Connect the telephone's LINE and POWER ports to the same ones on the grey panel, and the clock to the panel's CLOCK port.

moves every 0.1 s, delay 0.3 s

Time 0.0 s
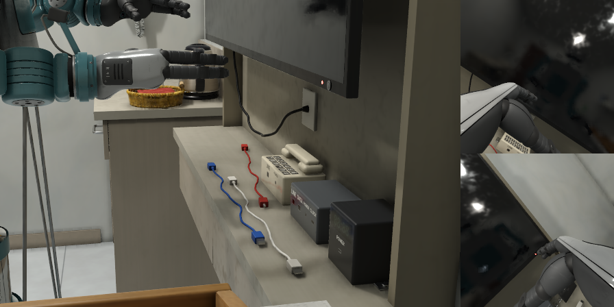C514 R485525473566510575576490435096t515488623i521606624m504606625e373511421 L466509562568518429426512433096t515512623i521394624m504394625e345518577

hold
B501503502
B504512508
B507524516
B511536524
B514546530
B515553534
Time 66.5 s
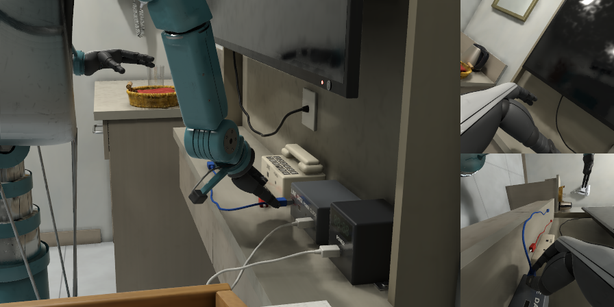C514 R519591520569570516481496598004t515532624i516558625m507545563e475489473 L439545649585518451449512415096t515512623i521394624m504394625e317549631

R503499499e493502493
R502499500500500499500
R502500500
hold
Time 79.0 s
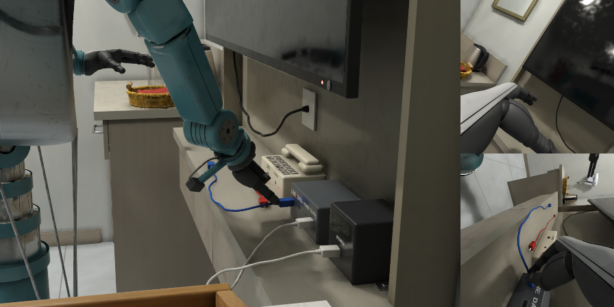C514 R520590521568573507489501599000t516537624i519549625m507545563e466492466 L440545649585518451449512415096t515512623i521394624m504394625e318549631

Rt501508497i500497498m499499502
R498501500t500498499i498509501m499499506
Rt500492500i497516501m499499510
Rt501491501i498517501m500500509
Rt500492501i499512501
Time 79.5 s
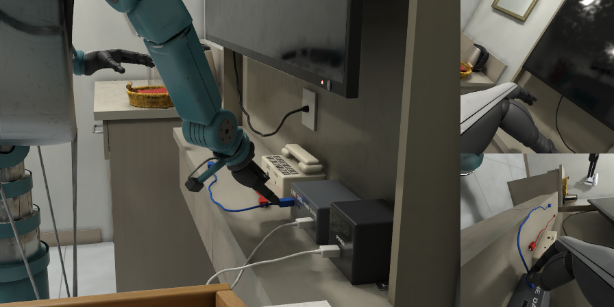C514 R519590521568573507489501599000t515537624i517548624m506544564e466492466 L439545649585518451449512415096t515512623i521394624m504394625e317549631

hold
Ri500501500
hold
hold
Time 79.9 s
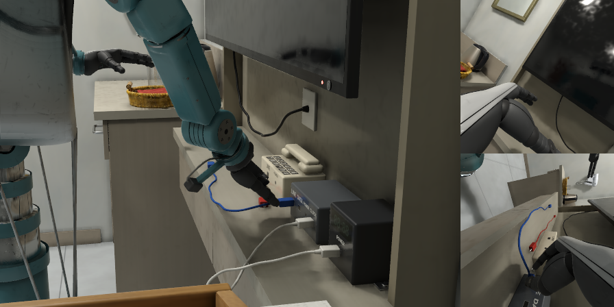C514 R519591521568573507489501599010t515529624i515565625m506544574e466492466 L439545649585518451449512415096t515512623i521394624m504394625e317549631

R500499500
R500496500
R500493501500501500500
R498490503501503499500
R496489504500507499500
R492491505500511499500
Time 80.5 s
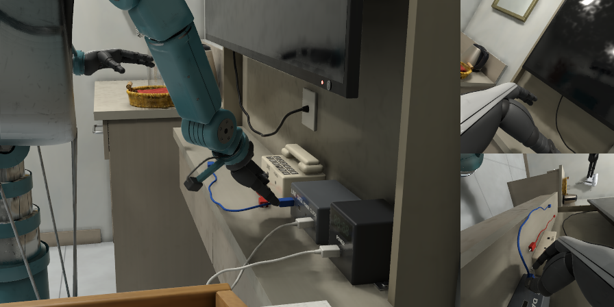C514 R519589521568573507489501599011t515528624i516565625m506544574e469489468 L439545649585518451449512415096t515512623i521394624m504394625e317549631

R489493507500515499500
R487496508500518500500
R486498509499519500500
R486500510499519500500
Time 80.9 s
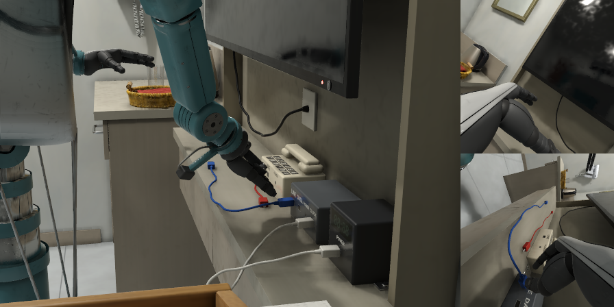C514 R517586522569573501498501600011t515528624i516565625m506544574e472484470 L439545649585518451449512415096t515512623i521394624m504394625e317549631

R487500509499520499500
R488499509500520499500
R490499510500519500500
R492500512500519500500
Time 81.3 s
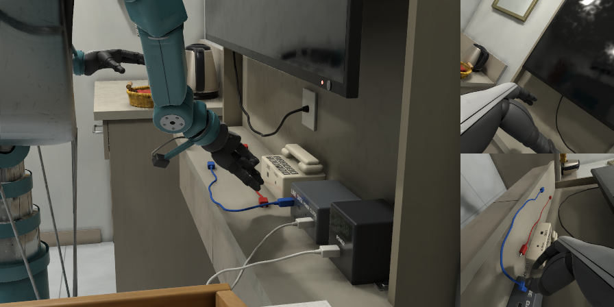C514 R511584525567572482525501597011t515528624i516565625m506544574e467491467 L439545649585518451449512415096t515512623i521394624m504394625e317549631

R493500512499519500500
R495499512499519499500
R497499512500519499500
R500499513500519499500
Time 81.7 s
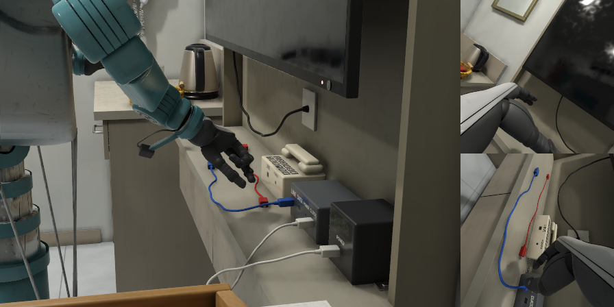C514 R507584529559572463552501585011t515528624i516565625m506544574e454512464 L439545649585518451449512415096t515512623i521394624m504394625e317549631

R502499512500520499500
R503500512500520500500
R505499513500519500500
R507499514499519499500
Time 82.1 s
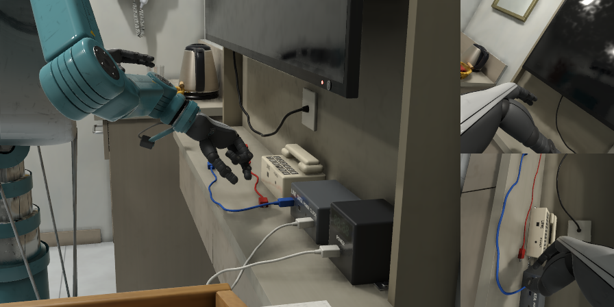C514 R505584533547571448574501567011t515528624i516565625m506544574e447533473 L439545649585518451449512415096t515512623i521394624m504394625e318549631

R508499514499520499500
R509499513500520499500
R510499513500519499500
R509499512500517500500
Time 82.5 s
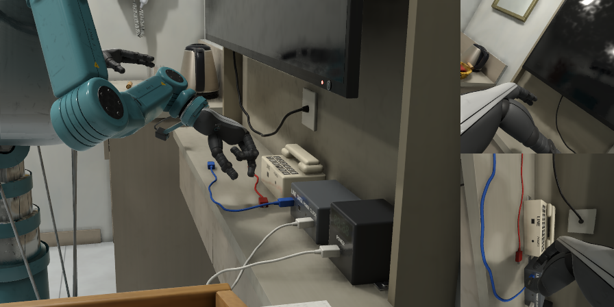C514 R506583539530571436590501543011t515528624i516565625m506544574e446548490 L439545649585518451449512415096t515512623i521394624m504394625e318549631

R508499510500514500500e501510537
R506499507500510500500e496508529
R503500505500507500500e496505520
R502500502
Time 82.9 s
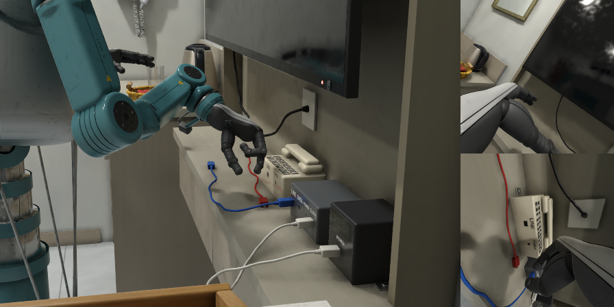C514 R509583544511571430599500516011t515528624i516565625m506544574e449554508 L439545649585518451449512415096t515512623i521394624m504394625e318549631

hold
hold
R500500500
Rt500498500i499503500
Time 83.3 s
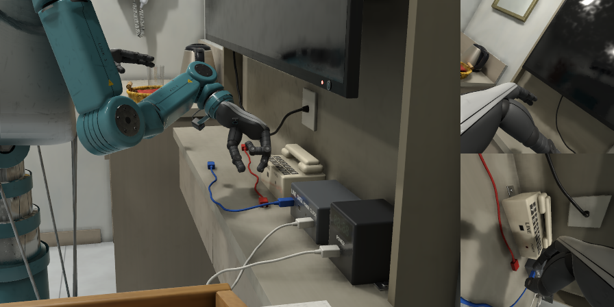C514 R511583546503571429600501505011t515528624i516565625m506544574e448557517 L439545649585518451449512415096t515512623i521394624m504394625e317549631

R501502499500497500500t500497500
R502505497500494500500i500503500
R503509495500489499500
R503511494500485499500i500501500
R503514493500482500500
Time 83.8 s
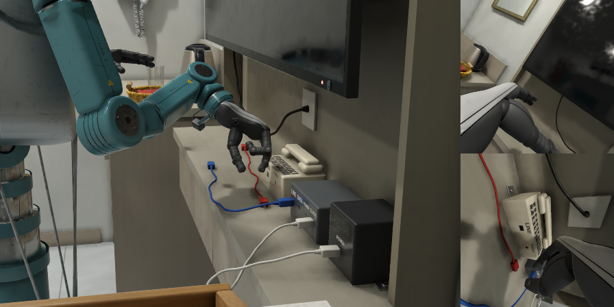C514 R511583546504571429600500507013t515527624i515567625m506544574e447557517 L439545649585518451449512415096t515512623i521394624m504394625e317549631

R504515493500481500500
R504515493500483500500
R504514494500486500500
R503514497500491500500
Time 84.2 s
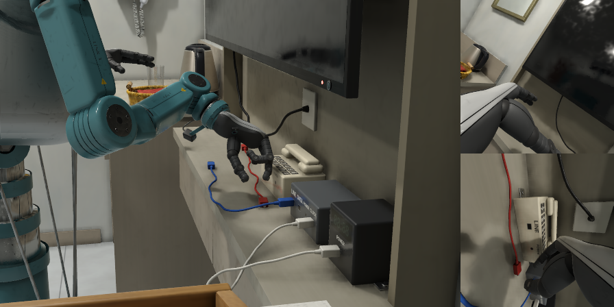C514 R513588544519570432596500527016t515525624i515568625m506544574e445555506 L439545649585518451449512415096t515512623i521394624m504394625e317549631

R502514498500496500500
R501512500
R501509501501501500500
R500505502500506500500
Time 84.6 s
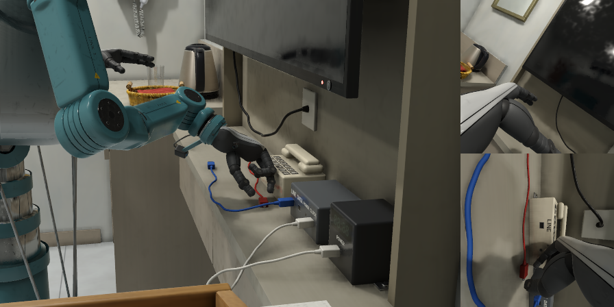C514 R515594542533570437589500546016t515525624i515568625m506544574e444552497 L439545649585518451449512415096t515512623i521394624m504394625e317549631

R498502502500511500500
R497501504500515500500
R497500504500517500500
R497500504500518500500
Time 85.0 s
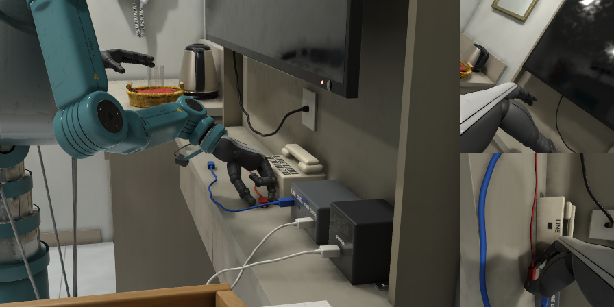C514 R515598542531570436590500543016t515525624i515568625m506544574e443553499 L439545649585518451449512415096t515512623i521394624m504394625e317549631

R497500504500517500500
R497500503500513500500
R498500502500508500500
R499500501500504500500
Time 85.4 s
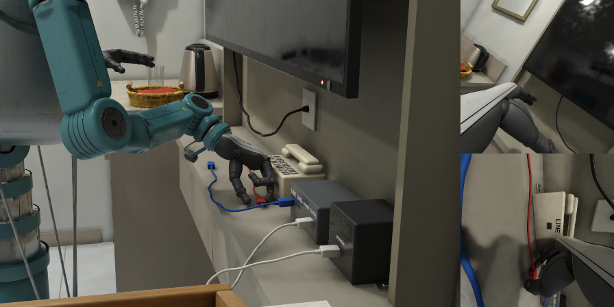C514 R513598543515571431598500521016t515525624i515568625m506544574e443557510 L439545649585518451449512415096t515512623i521394624m504394625e317549631

hold
hold
R500500501500501500500t500503500i500498500
Rt500505500i500495500
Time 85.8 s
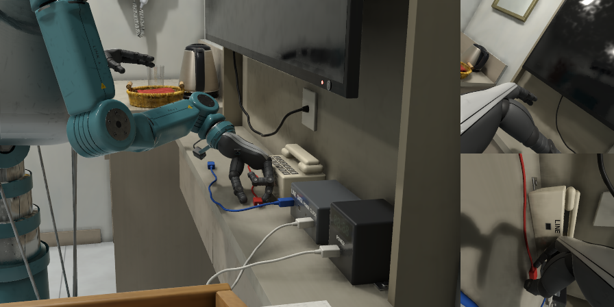C514 R512598544505571429600500507016t515525624i515568625m506544574e443558517 L439545649585518451449512415096t515512623i521394624m504394625e317549631

R500500501500501500500t500505500
Rt500505500i500495500
Rt500504500i500495500
R501500499t500504500i500495500
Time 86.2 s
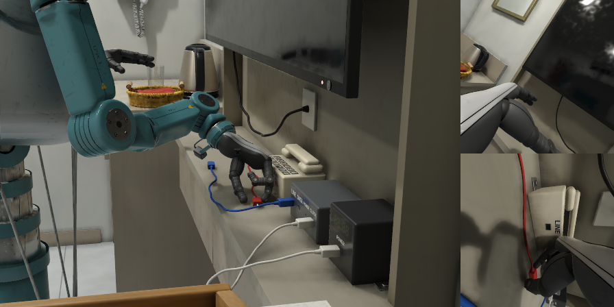C514 R512598544504571429600500506013t515527624i515566625m506544574e444558517 L439545649585518451449512415096t515512623i521394624m504394625e317549631

Rt500504500i500495500
R500499499t501504499i501496499
R500497499t501511496i502489496m500499498
R500493498500499500500t502517493i503483493m500500497e503498494
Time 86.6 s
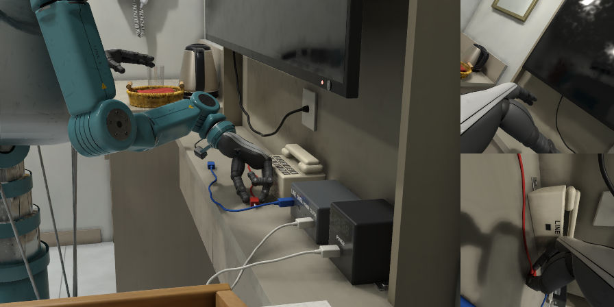C514 R512598544504571429600500505006t515532625i515561626m506544574e444558518 L439545649585518451449512415096t515512623i521394624m504394625e317549631

R500486495500497500500t502518493i503483493
R501481492500494500500t502519494i503483494m500500497
R502479485499490499500m500500497
R502480479499486500500m500500497
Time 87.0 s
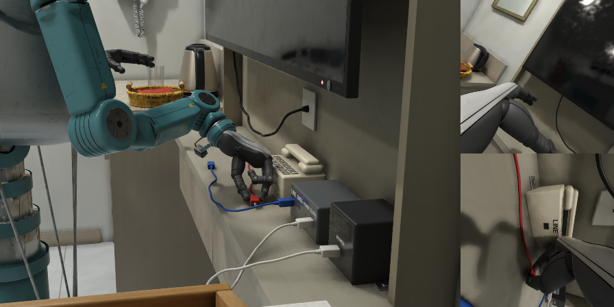C514 R512597544504571429600500506004t515533624i516559625m506544573e444558516 L439545649585518451449512415096t515512623i521394624m504394625e317549631

R502484475500484500500t501517494i502482493m500500497
R503490472500482500500
R503495470500481500500t502517494m500500497
R503497469500481500500
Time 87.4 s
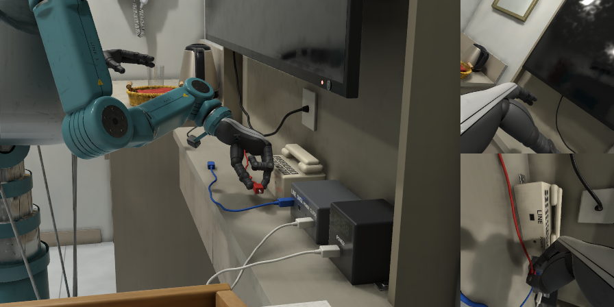C514 R513588538515570430598499520003t515534624i517560626m506544569e444555505 L439545649585518451449512415096t515512623i521394624m504394625e317549631

R504497469500481500500
R504497469500481500500m500500497e501450451
R504498469500482500500
R503498470500482500500
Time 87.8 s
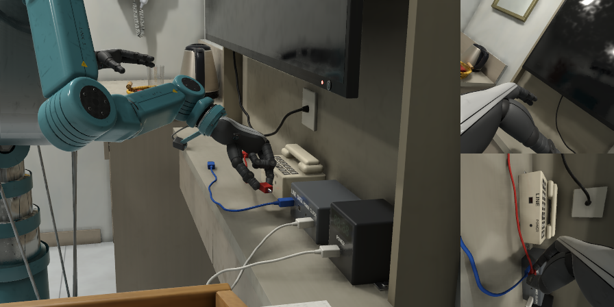C514 R515585524535570438587499549003t515534624i516560625m506544566e440539477 L439545649585518451449512415096t515512623i521394624m504394625e317549631

R503498473500481500500
R503499478500480500500
R502500482500481500500
R501500486500481500500
